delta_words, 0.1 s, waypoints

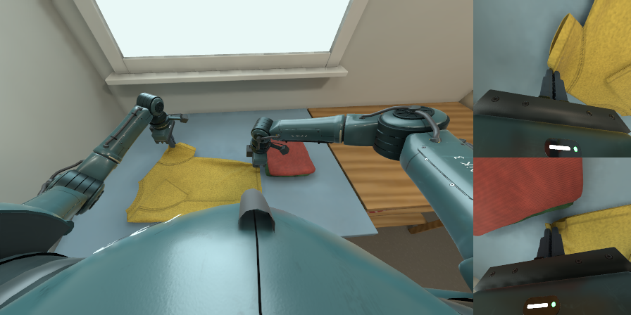R 81 533 383, 0 99 11, -1 11 -99, 3. L -276 498 464, -1 99 11, -1 11 -99, 3. Base. Head 5 52. Camera 565, 0 79 62, 100 0 0

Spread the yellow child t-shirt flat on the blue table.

R up 5 near 5 tipaway 2 close 1 L up 13 near 11 tipnear 1 close 1 B499500500
